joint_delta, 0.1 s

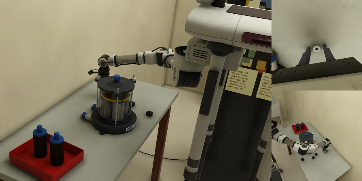R joints 63 83 -103 72 -94 74 -8, 785 -271 16, 2 -1 -100, 32 -95 1, 42. Torso joints 667. Base. Camera -6 1224 880, 32 -84 -43, -91 -40 9

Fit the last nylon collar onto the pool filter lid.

R499498499498499498500500
